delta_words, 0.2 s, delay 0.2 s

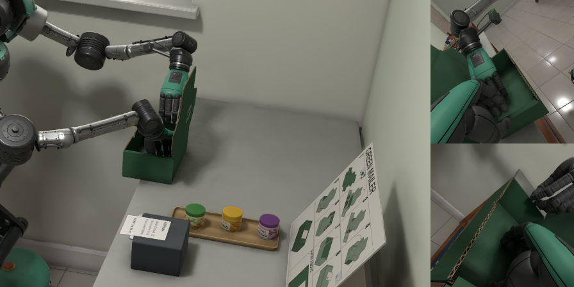R -52 958 1738, 19 98 -1, 16 -2 99, 69, tips 14 5 124, 20 90 125, 4 89 125, -13 90 122, -28 90 109. L -46 880 1882, -1 100 -1, 14 1 99, 9, tips 16 -37 122, 21 -61 124, 4 -61 124, -12 -62 120, -27 -65 109. Base. Camera 975, 5 45 89, 99 -11 0

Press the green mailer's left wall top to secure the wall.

R down 11 near 3 tipnear 1 tipleft 1 open 1t501499500i500499500m500500500r500500500l500501500 L right 2 up 10 near 1 tipaway 0 open 1t500503502i500502500m500503501r500504501l500506501 B500500500
